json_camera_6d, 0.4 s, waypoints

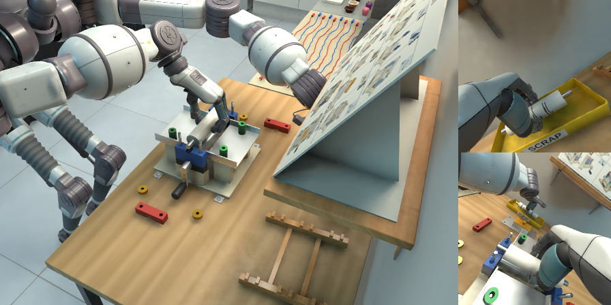R -59 -85 1051, 0 73 68, 89 32 -34, 33, tips 21 31 153, 33 85 155, 9 85 154. L 350 39 1063, 21 80 56, -83 -16 54, 33, tips 21 -31 153, 34 -84 155, 9 -85 154. Base. Camera 1607, 1 -73 -68
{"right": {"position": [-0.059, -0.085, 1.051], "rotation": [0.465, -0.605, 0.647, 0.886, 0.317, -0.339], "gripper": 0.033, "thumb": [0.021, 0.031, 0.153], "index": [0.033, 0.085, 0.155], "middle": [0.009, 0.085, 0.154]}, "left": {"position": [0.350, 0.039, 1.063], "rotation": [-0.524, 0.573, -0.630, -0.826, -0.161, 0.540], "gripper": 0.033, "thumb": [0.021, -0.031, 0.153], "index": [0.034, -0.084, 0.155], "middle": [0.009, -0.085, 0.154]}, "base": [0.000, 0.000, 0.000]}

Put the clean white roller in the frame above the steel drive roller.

{"right": {"position": [-0.059, -0.084, 1.053], "rotation": [0.456, -0.609, 0.649, 0.890, 0.313, -0.331], "gripper": 0.018, "thumb": [0.023, 0.062, 0.143], "index": [0.031, 0.068, 0.150], "middle": [0.008, 0.072, 0.150]}, "left": {"position": [0.352, 0.055, 1.078], "rotation": [-0.526, 0.570, -0.631, -0.839, -0.227, 0.494], "gripper": 0.018, "thumb": [0.023, -0.056, 0.146], "index": [0.032, -0.071, 0.151], "middle": [0.009, -0.074, 0.150]}, "base": [0.000, 0.000, 0.000]}
